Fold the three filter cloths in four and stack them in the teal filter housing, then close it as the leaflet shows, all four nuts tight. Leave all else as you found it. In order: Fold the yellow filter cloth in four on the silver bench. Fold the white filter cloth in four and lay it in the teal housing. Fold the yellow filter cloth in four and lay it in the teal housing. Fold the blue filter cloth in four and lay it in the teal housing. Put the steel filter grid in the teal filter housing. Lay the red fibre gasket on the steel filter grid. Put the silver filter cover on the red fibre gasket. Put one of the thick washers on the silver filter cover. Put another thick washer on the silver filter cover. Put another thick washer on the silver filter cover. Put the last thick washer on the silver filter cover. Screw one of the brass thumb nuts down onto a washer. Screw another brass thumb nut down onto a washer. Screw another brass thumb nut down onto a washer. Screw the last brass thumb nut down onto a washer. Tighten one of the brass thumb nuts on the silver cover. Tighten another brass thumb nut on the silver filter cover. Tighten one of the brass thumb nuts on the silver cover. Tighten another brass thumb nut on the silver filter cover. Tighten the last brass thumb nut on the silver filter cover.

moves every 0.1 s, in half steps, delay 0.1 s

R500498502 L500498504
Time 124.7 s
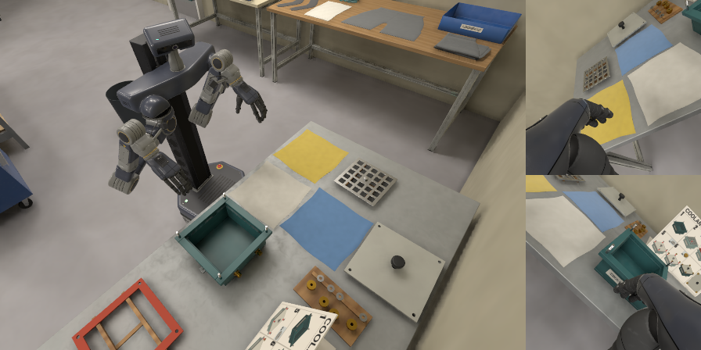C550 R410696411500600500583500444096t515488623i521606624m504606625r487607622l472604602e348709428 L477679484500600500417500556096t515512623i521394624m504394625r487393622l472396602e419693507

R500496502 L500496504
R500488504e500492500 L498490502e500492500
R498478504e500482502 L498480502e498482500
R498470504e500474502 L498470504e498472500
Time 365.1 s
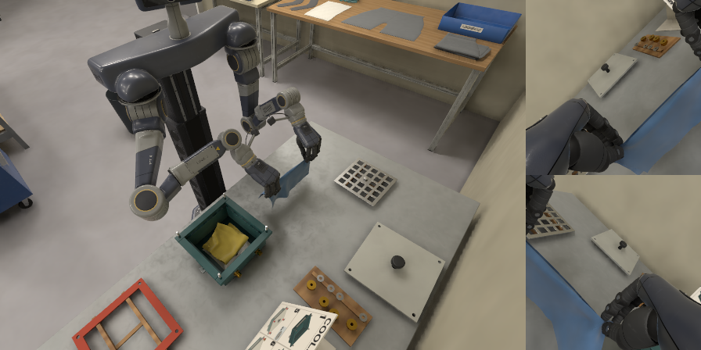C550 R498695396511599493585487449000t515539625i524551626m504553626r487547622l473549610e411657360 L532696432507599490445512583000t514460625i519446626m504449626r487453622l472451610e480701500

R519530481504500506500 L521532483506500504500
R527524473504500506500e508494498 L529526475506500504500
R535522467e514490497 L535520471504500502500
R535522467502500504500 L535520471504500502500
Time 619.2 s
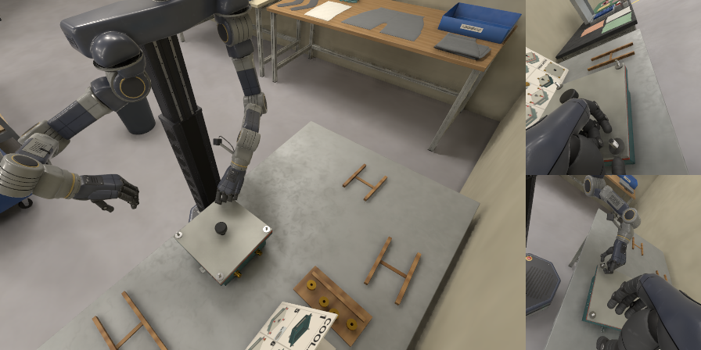C550 R394650356499600500586501552040t515519624i521574626m504574625r487575622l472576609e336627398 L454704397479598501539507592022t517479608i517428608m507457571r490459561l478460556e484673494

Lr500500502l500500502
Lr500500502
Lr500500502
Lr500500502l501501501
hold
Lr500501501
Ll500501501
L500494502
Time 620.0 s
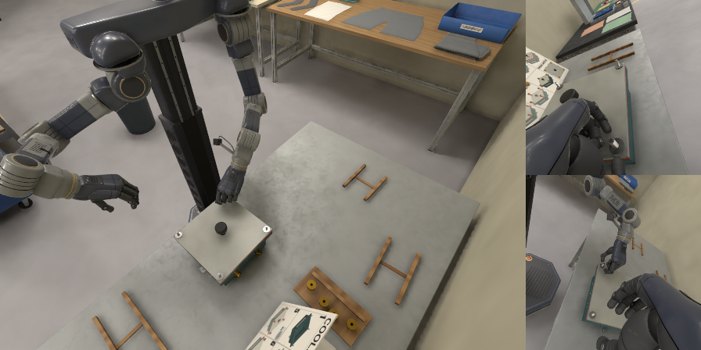C550 R394650356500600500586501552040t515519624i521574626m504574625r487575622l472576609e336627398 L454704397479598501539507592022t517479607i517428608m506457574r490460566l479461559e484673494

L500484502
L500470504
L500456504e516494487
L500448502500498496500
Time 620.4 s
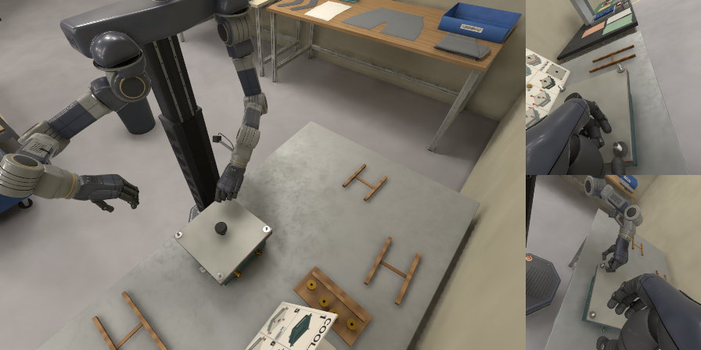C550 R394650356499600500586501552040t515519624i521574626m504574625r487575622l472576609e336627398 L454700397479598501539507592022t517479607i517428608m506457574r490460566l478461560e485673494

L500448502500492492500
L496450504501488484500
L494450504501482476500
L494458502501482476500
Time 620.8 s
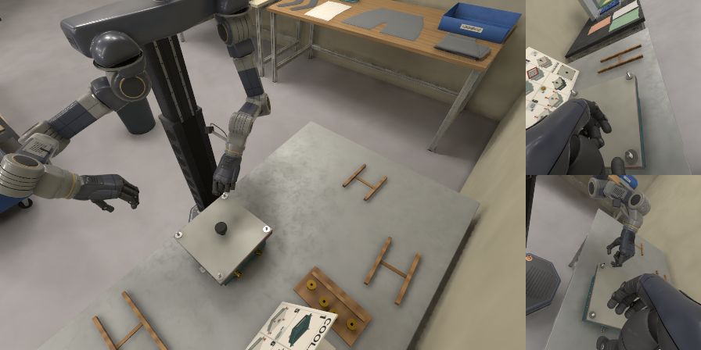C550 R394650356499600500586501552040t515519624i521574626m504574625r487575622l472576609e336627399 L454689397488599500533504594022t517479607i517428608m506457574r490460566l478461560e488672490

L496470502501486482500
L498482502500490488500
hold
hold
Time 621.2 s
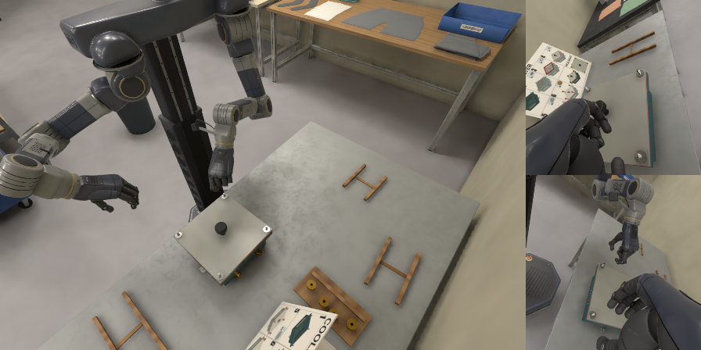C550 R394650356500600500586501552040t515519624i521574626m504574625r487575622l472576609e336627399 L454683397500600500524500597022t517479607i517428608m506457574r490460566l478461560e489670484

hold
Lt500500501i500499502
Lt501505508i499492510
Lt501516516i498480516
Lt501527515i499474513
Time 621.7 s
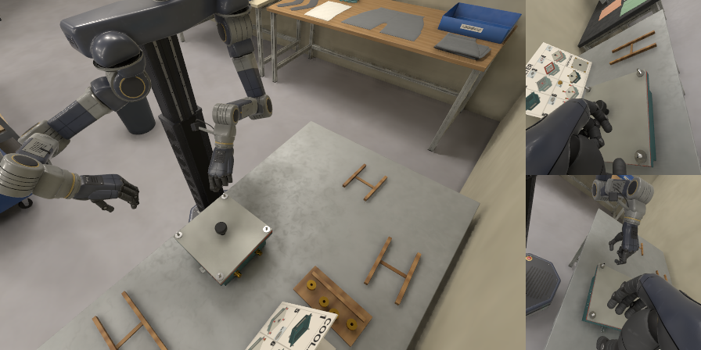C550 R394650356499600500586501552040t515519624i521574626m504574625r487575622l472576609e336627399 L454683397500600500524500597024t517480609i516425612m506457574r490460566l478461560e489670484

Lt497527507i500480505
Lt499516501i501489500
Lt498507499i500494499
Lt499503499
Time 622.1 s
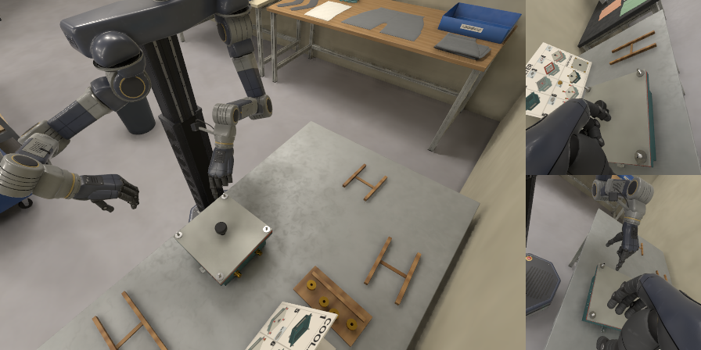C550 R394650356499600500586501552040t515519624i521574626m504574625r487575622l472576609e336627399 L454683397500600500524500597068t516509624i515397624m506457574r490460566l478461560e489670484

Li500499500
Lt500501500
B503503494
B509508482
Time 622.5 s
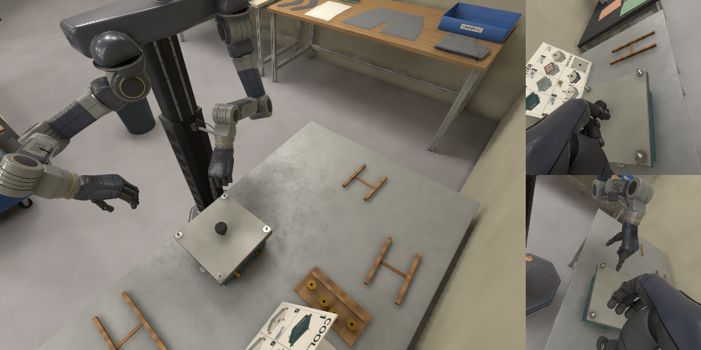C550 R394650356500600500586501552040t515519624i521574626m504574625r487575622l472576609e336627399 L454683397500600500524500597072t515513623i515394624m506457574r490460566l478461560e489670484

B516514469
B522519457
B528523446
B533526437
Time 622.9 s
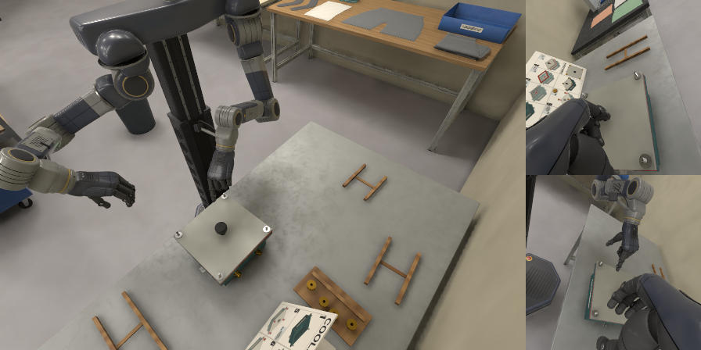C550 R391650360500600500591501542040t515519624i521574626m504574625r487575622l472576609e338627406 L455683393500600500534500594072t515512623i515394624m506457574r490460566l478461560e497670478

B536529431
B538531427
B539531426
B538530427
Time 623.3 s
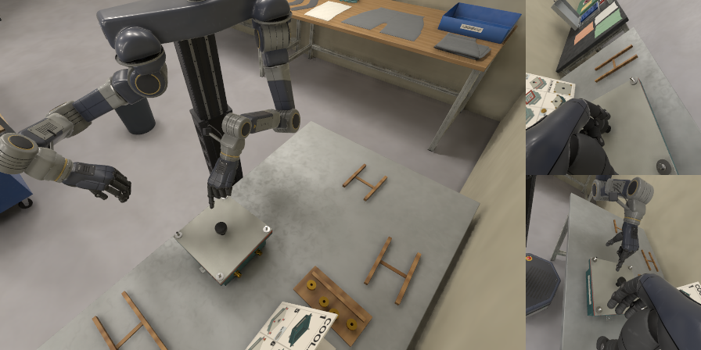C550 R386650366499600500598501522040t515519624i521574626m504574625r487575622l472576609e344627422 L456683385500600500553500585072t515512623i515394624m506457574r490460566l478461560e514670460

B536529431
B533526438
B528523446
B522518457
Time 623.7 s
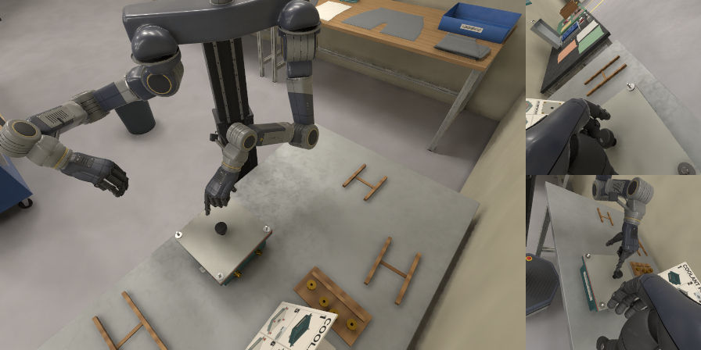C550 R384650372499600500600501504040t515519624i521574626m504574625r487575622l472576609e353627437 L456683378500600500568500574072t515512623i515394624m506457574r490460566l478461560e528670438

B516513469
B509508482
hold
hold
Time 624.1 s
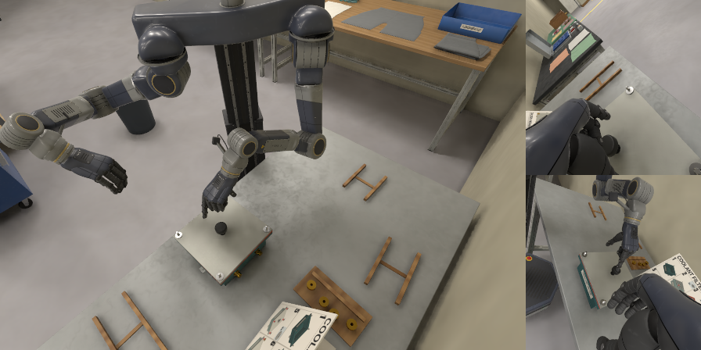C550 R383650375499600500600501494040t515519624i521574626m504574625r487575622l472576609e359627443 L455683374500600500575500566072t515512623i515394624m506457574r490460566l478461560e533670427

hold
hold
hold
L518500497500494500500t500498501i500502501
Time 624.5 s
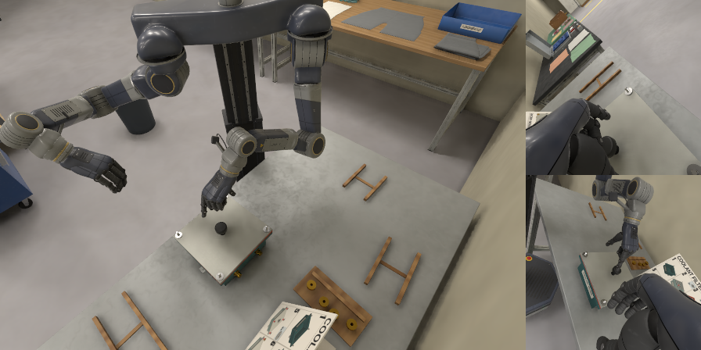C550 R382650376500600500600500494040t515519624i521574626m504574625r487575622l472576609e359627443 L454683375500600500575500566072t515512623i515394624m506457574r490460566l478461560e533670427

L532500495500486500500t500490502i500510502
L548500490500480500500t500489501i500511501
L561500484500474500500t500487500i500511500
L573502477500470500500t500490500i500506499
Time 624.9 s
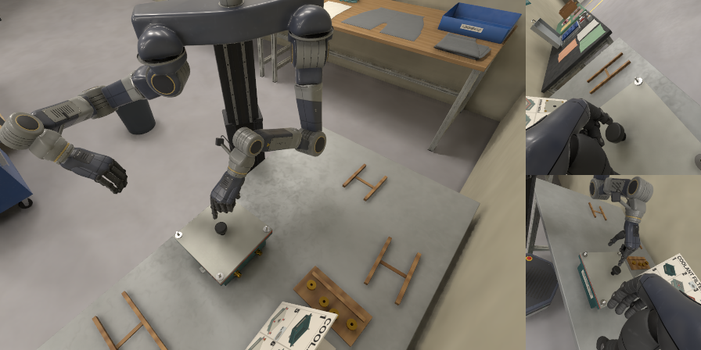C550 R382650375499600500600501494040t515519624i521574626m504574625r487575622l472576609e359627443 L460684373500600500569500573059t516504625i515404627m506457574r490460566l478461560e534671430

L579504473500466500500t500488500i500510500
L579504469500466500500t500487500i500512500
L577504465500466500500t500488500i500511500
L572508459500468498500t499500500i500499500
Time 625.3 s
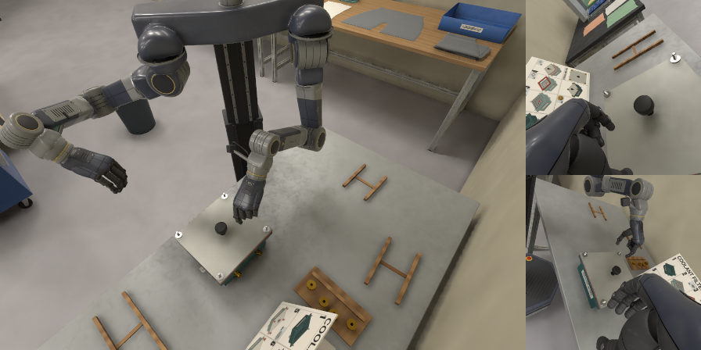C550 R382650375499600500600501494040t515519624i521574626m504574625r487575622l472576609e359627443 L479684366499600500546500589034t516487625i515419626m506457574r490460566l478461560e536673438

L568508455498468498500t500495499i500504499m500500499r500499499l501499499
L566510449498468500500t499500500i500504500m501500500r500499500l501500500
L566512443500468500500t500497500
L570516437500466498500t500498500i500502500
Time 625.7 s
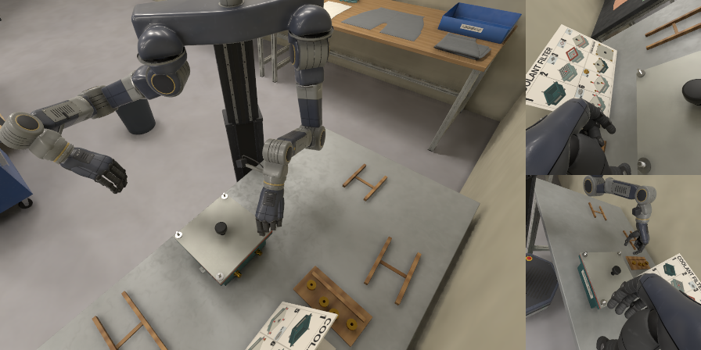C550 R382650375499600500600501494040t515519624i521574626m504574625r487575622l472576609e359627443 L492686356499600500526500597029t515483624i515423625m506457574r490460565l479461559e536673439

L571522433500466498500t501492499i501507499m500500498r500500498l500500498
L569530433498468500500t500499500i500503500m499500500r500501500l500499500
L569534433498468500500i500499500l500500501
L566540437498470500500r500500501l500500501
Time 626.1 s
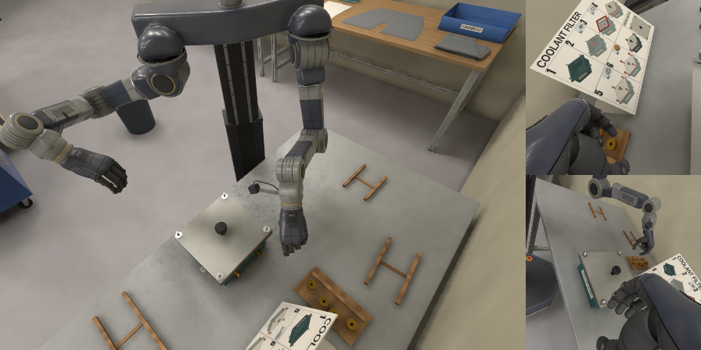C550 R382650375499600500600501494040t515519624i521574626m504574625r487575622l472576609e359627443 L509693340500600500498500600022t515479624i516428625m506457573r490460565l479461559e538672433

L560542442498474500500
L552548452498478500500
L544552460498482500500
L535560471500486500500
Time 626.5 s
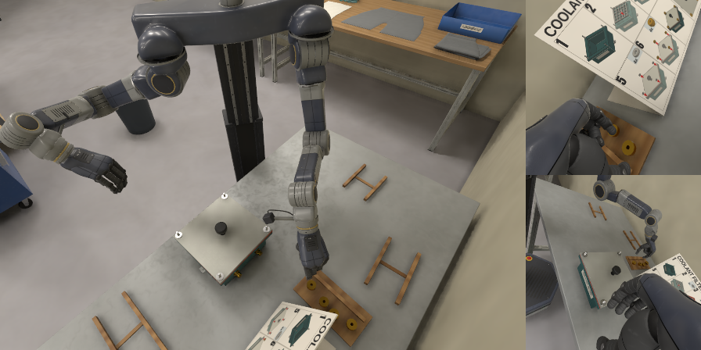C550 R382650375499600500600501494040t515519624i521574626m504574625r487575622l472576609e359627443 L521703327500600500479500598026t515481624i516425625m506457574r490460566l479461560e539669426

L525562479498490500500
L516556489498494498500
L510542496
L504522498498498500500
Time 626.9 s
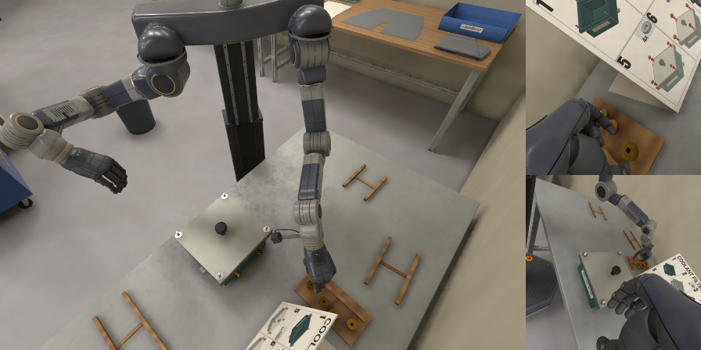C550 R382650375499600500600501494040t515519624i521574626m504574625r487575622l472576609e359627443 L526716322500600500473500596026t515482624i516425625m506457574r490460566l479461560e539668424

hold
L502498502500500500500
hold
hold
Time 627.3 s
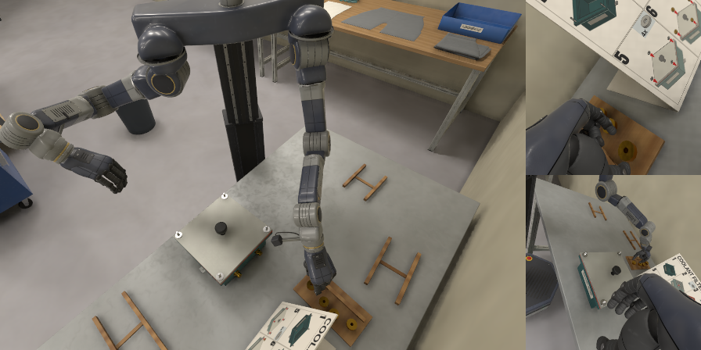C550 R382650375499600500600501494040t515519624i521574626m504574625r487575622l472576609e359627443 L526717322500600500472500596026t515482624i516425625m506457574r490460566l479461560e539668424

hold
L500502504
L500504504
L500510504
L500512502
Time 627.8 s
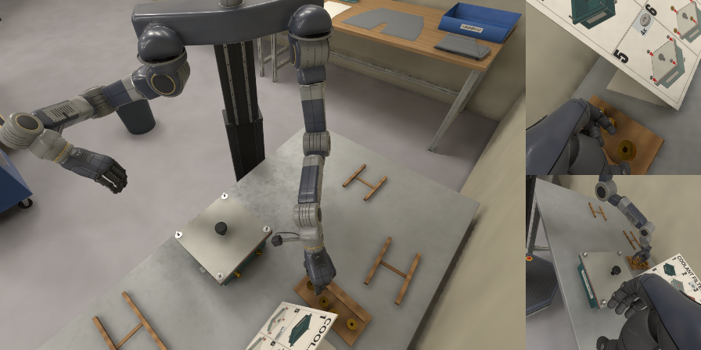C550 R382650375499600500600501494040t515519624i521574626m504574625r487575622l472576609e359627443 L526718322500600500472500596026t515482624i516425625m506457574r490460566l479461560e539668424

L500514502
L500514502
L500514502
L500514502
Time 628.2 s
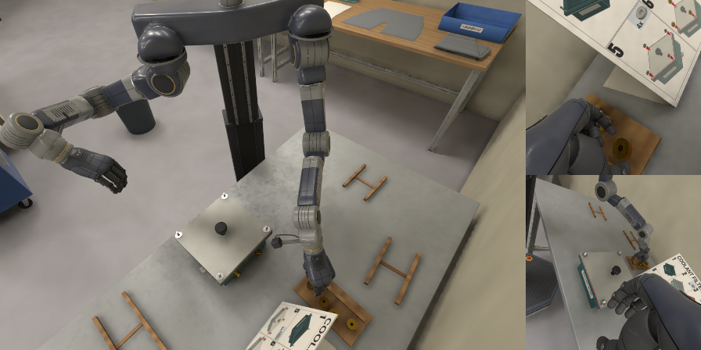C550 R382650375499600500600501494040t515519624i521574626m504574625r487575622l472576609e359627443 L526722322500600500472500596026t515482624i516425625m506457574r490460566l479461560e539668424

L502510502
L502506504
hold
hold
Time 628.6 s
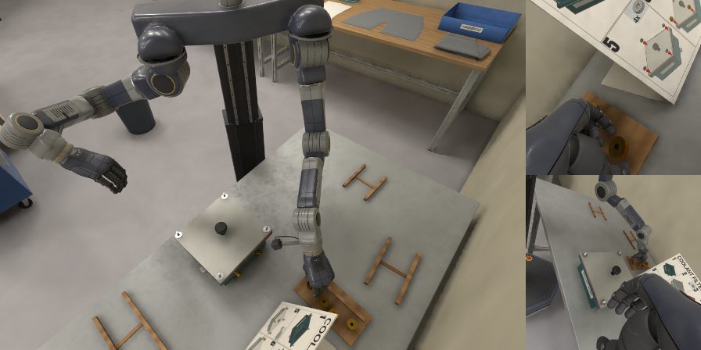C550 R382650375499600500600501494040t515519624i521574626m504574625r487575622l472576609e359627443 L526724322500600500472500596026t515482624i516425625m506457574r490460566l479461560e539668424

hold
Lt500494500i499504500
hold
Li500504500
Lt500495500i500505500
Lt500496500
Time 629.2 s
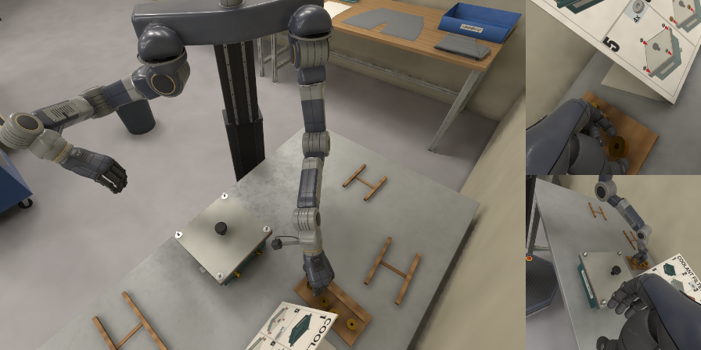C550 R382650375499600500600501494040t515519624i521574626m504574625r487575622l472576609e359627443 L526724322500600500472500596019t515476624i515428625m506457574r490460566l479461560e539668424

Lt500496500i500505500
Lt500501500i500505500
Lt500497499i500503499
Lt501492498i501507498m500500498r500500498l500500498
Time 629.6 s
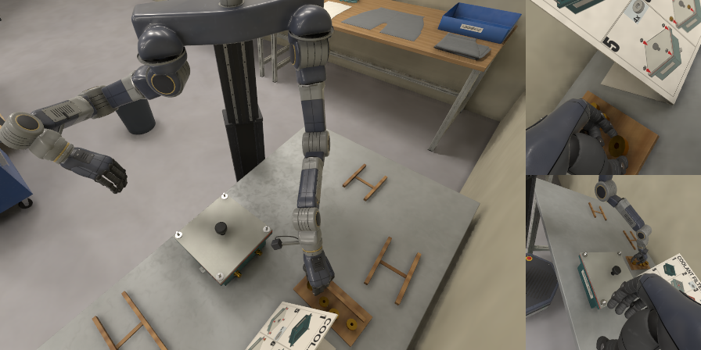C550 R382650375499600500600501494040t515519624i521574626m504574625r487575622l472576609e359627443 L526724322500600500472500596015t515474625i515431626m506457574r490460566l479461560e539668424

Lt501488497i501508498m501500497r500500497l501500497
Lr500500497
Li501509498m500500497r500500497l501499497
Lm500500497r500500497
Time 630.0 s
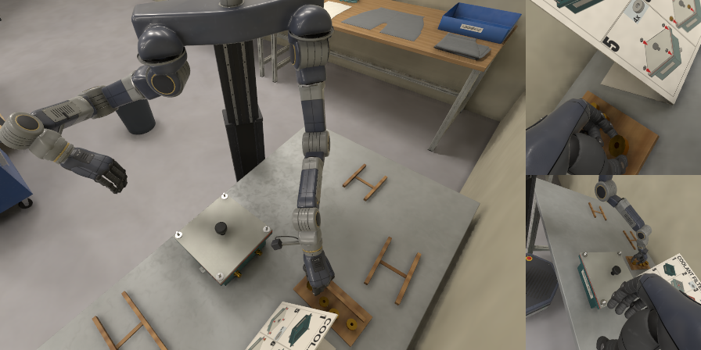C550 R382650375499600500600501494040t515519624i521574626m504574625r487575622l472576609e359627443 L526724322500600500472500596013t515472624i515432625m507457571r490460563l479461557e539668424

Lm500500497r500500497l500500498
Lm500500497r500500497l500500498
hold
Lm500500497r500499497l500499498
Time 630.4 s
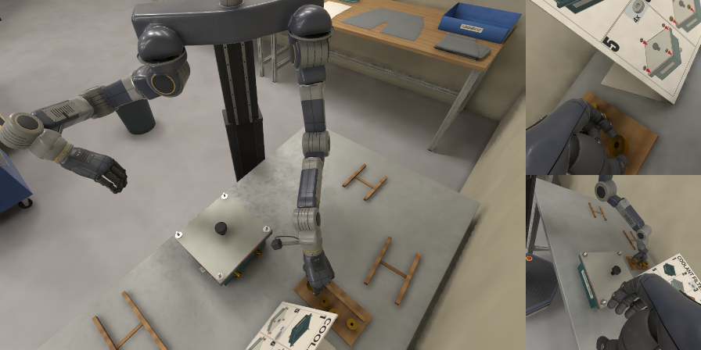C550 R382650375499600500600501494040t515519624i521574626m504574625r487575622l472576609e359627443 L526724322500600500472500596013t515472624i515432625m507457567r490460559l479460554e539668424

Lt501494499i501507499l500499498
Lt500497500i500504499m500499499r499498499l500499499
Lm500499501r499499501l500500501
Lm500499502r500499502
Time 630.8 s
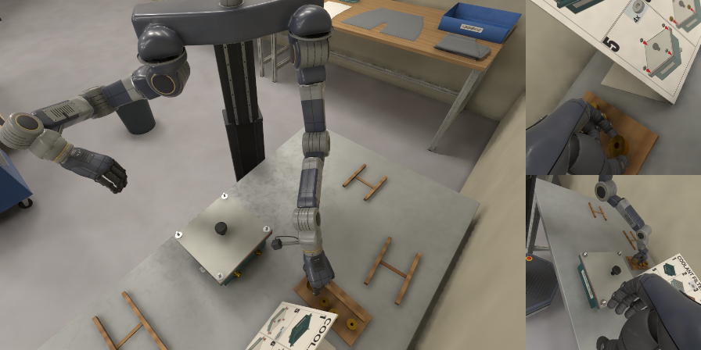C550 R382650375499600500600501494040t515519624i521574626m504574625r487575622l472576609e359627443 L526724322500600500472500596014t515473624i515432625m507456565r490459557l478459552e539668424

L502492502m500500502r500500502l501501502
L502480502e508498498
L500466502
L498450506
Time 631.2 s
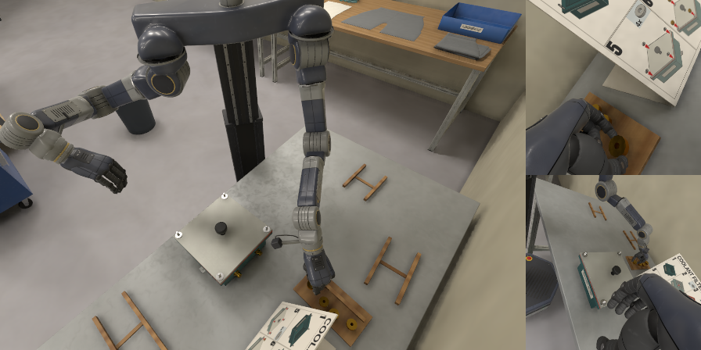C550 R382650375499600500600501494040t515519624i521574626m504574625r487575622l472576609e359627443 L526721322500600500472500596014t515473625i515432625m507456567r490458559l479460554e539668424

L494438512500504500500t500495498m500500501
L487430521500508500500t500494498i501505499
L481428529500512502500t500493499i501507499m500500499r500500499l500499499
L475432535500514502500t501493499i501508499m500499498r500499498
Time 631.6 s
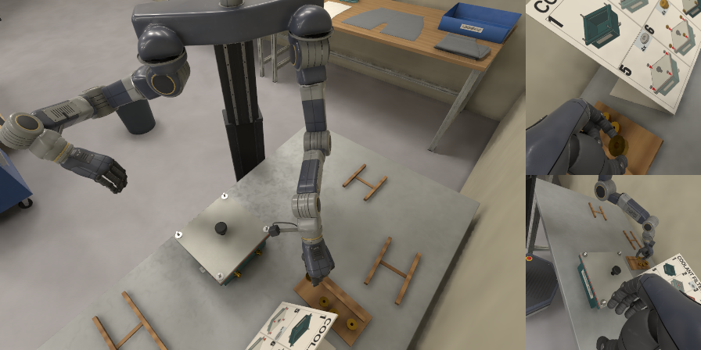C550 R382650375499600500600501494040t515519624i521574626m504574625r487575622l472576609e359627443 L523707325500600499476501597014t515472624i515432625m507456567r490458560l479460554e540669425

L473440537500514500500t501492498i501509498m500500497l500499498
L472452539502514500500t501490498i501510498m500499498r500499498
L470460541502516500500m500499498r500499498l500499498
L468466545500516500500
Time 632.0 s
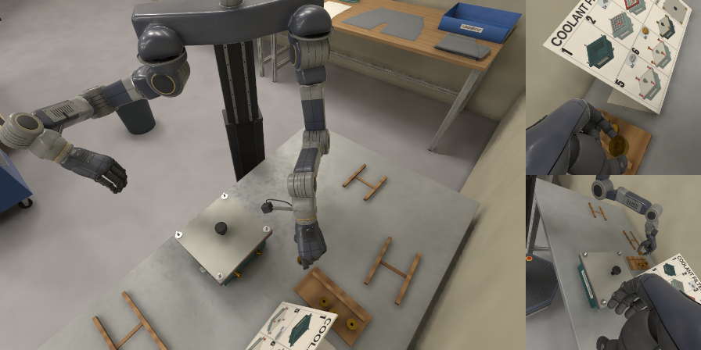C550 R382650375499600500600501494040t515519624i521574626m504574625r487575622l472576609e359627443 L517695333500600500487500599013t515472624i515433625m507455564r490457557l478459552e539670429

L464470551500518500500
L460472556500518500500
L456474560500518500500
L452476562502520500500
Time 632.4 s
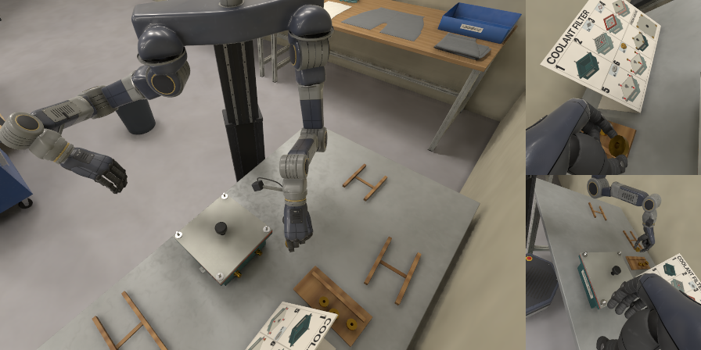C550 R382650375499600500600501494040t515519624i521574626m504574625r487575622l472576609e359627443 L510690343500600499498501600014t515472625i515432626m507455563r490457556l478458551e538672434

L452480562502520500500
L450486560500520502500
L450490558500520502500
L450494556500522500500
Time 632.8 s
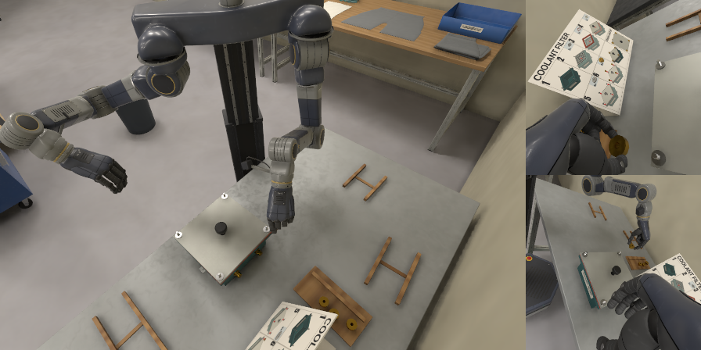C550 R382650375499600500600501494040t515519624i521574626m504574625r487575622l472576609e359627443 L498685357499600499515501599014t515472625i515432626m507455563r490457556l478458551e536674441

L448498552500522500500
L448500552502522500500
L448500552502522500500
L448498552500522500500
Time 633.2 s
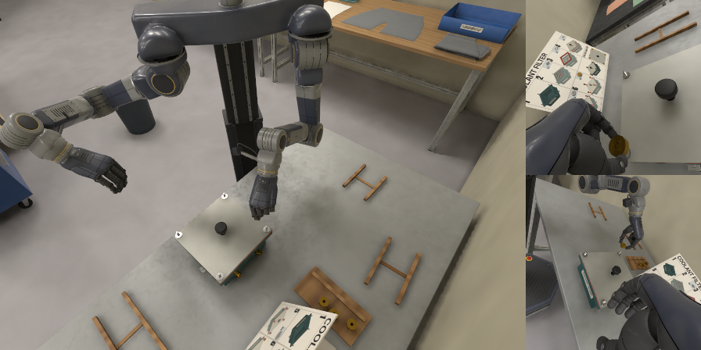C550 R382650375499600500600501494040t515519624i521574626m504574625r487575622l472576609e359627443 L486685368500600500531500595014t515472625i515432626m507455563r490457556l478458551e535674446

L446500552500524502500
L446500552500524502500
L446500552500522500500
L446500552500522500500
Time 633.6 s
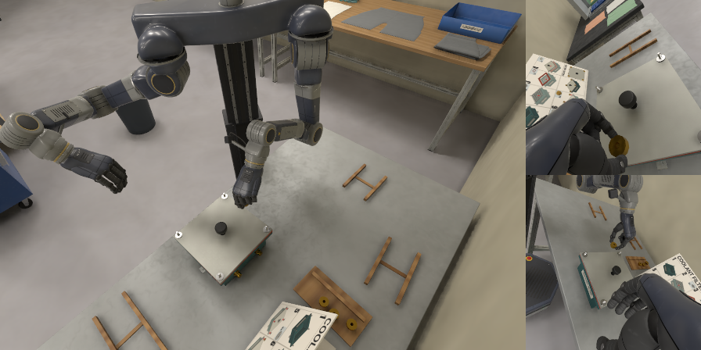C550 R382650375499600500600501494040t515519624i521574626m504574625r487575622l472576609e359627443 L474685379500600500547500588014t515472625i515432626m507455563r490457556l478458551e534675448

L448500550500522500500
L448500550500520500500
L452502548500516502500
L458508546502514502500
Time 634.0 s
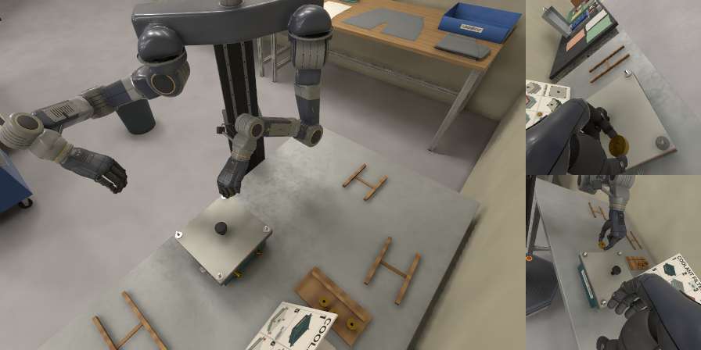C550 R382650375499600500600501494040t515519624i521574626m504574625r487575622l472576609e359627443 L463685389500600500559500580014t515472625i515432626m507455563r490457556l478458551e534675447

L465512537500512500500
L473510527500508500500
L485508519
hold
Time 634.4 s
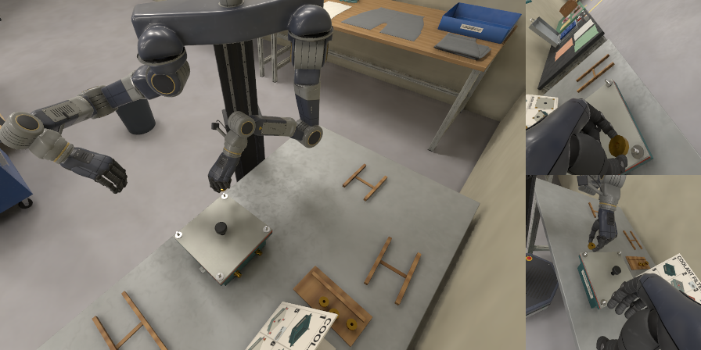C550 R382650376499600500600501494040t515519624i521574626m504574625r487575622l472576609e359627443 L455688397500600500566500575014t515472625i515432626m507455563r490457556l478458551e534675446

L500500504
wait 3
L502500502
L504502502
L504506502
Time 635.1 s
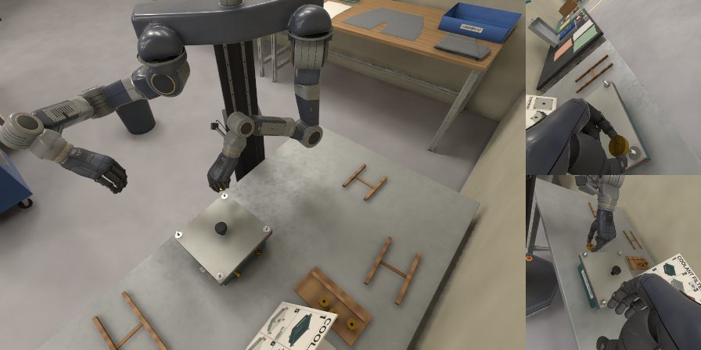C550 R382650375499600500600501494040t515519624i521574626m504574625r487575622l472576609e359627443 L454688398500600500566500575014t515472625i515432626m507455563r490457556l478458551e534675447

L502508502
L502510502
L502510502
L502510500
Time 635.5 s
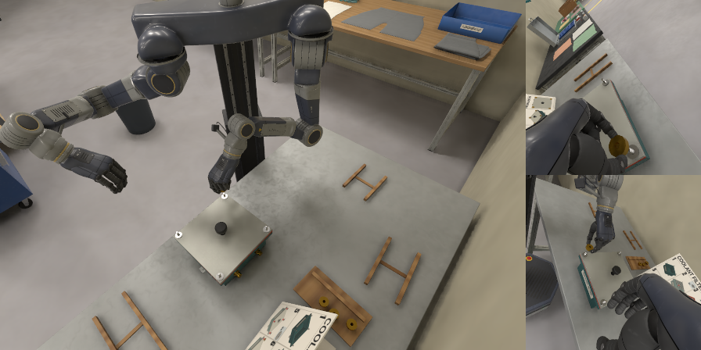C550 R382650375499600500600501494040t515519624i521574626m504574625r487575622l472576609e359627443 L454690398500600501566500575014t515472625i515432626m507455563r490457556l478458551e534675448

L502510500
L502508502
L502508504
L502506504
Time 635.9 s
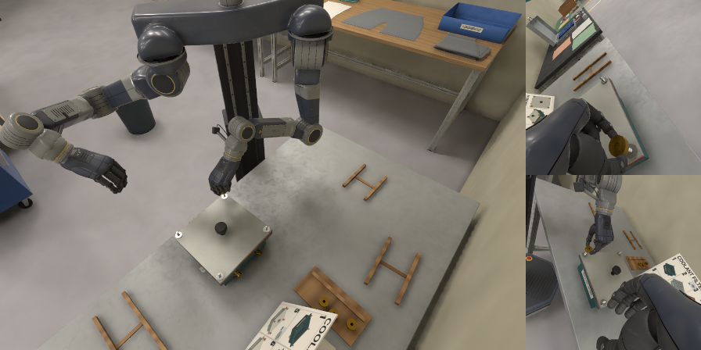C550 R382650375499600500600501494040t515519624i521574626m504574625r487575622l472576609e359627443 L454693397500600501566500575014t515472625i515432626m507455563r490457556l478458551e534675450

L502504502
hold
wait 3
L502500504
hold
